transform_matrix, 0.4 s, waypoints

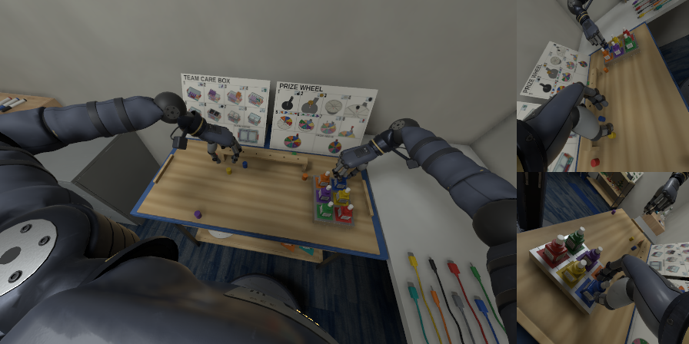R 593 -120 100, 0 1 -100, -49 87 1, 22, tips 15 28 125, 23 65 125, 6 65 126, -10 40 66, -21 39 60. L 432 280 191, 0 0 -100, -57 82 0, 34, tips 14 -22 125, 24 -72 126, 6 -72 125, -10 -40 66, -22 -39 60. Base. Head 23 53. Camera 119 31 624, 56 24 -79, 39 -92 0
right matrix: -0.869 -0.494 -0.003 0.593 -0.494 0.869 0.011 -0.120 -0.003 0.011 -1.000 0.100; gripper: 0.022; thumb: 0.015 0.028 0.125; index: 0.023 0.065 0.125; middle: 0.006 0.065 0.126; ring: -0.010 0.040 0.066; little: -0.021 0.039 0.060
left matrix: -0.819 -0.574 0.003 0.432 -0.574 0.819 0.004 0.280 -0.004 0.001 -1.000 0.191; gripper: 0.034; thumb: 0.014 -0.022 0.125; index: 0.024 -0.072 0.126; middle: 0.006 -0.072 0.125; ring: -0.010 -0.040 0.066; little: -0.022 -0.039 0.060
base: 0.000 0.000 0.000
head: 0.400 0.917

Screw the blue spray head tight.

right matrix: -0.949 -0.316 0.002 0.594 -0.316 0.949 0.000 -0.120 -0.002 -0.001 -1.000 0.100; gripper: 0.002; thumb: 0.017 0.050 0.118; index: 0.023 0.055 0.122; middle: 0.005 0.055 0.121; ring: -0.010 0.040 0.063; little: -0.021 0.039 0.057
left matrix: -0.819 -0.574 0.003 0.431 -0.574 0.819 0.004 0.280 -0.004 0.002 -1.000 0.191; gripper: 0.035; thumb: 0.015 -0.023 0.125; middle: 0.006 -0.071 0.125; little: -0.021 -0.039 0.059
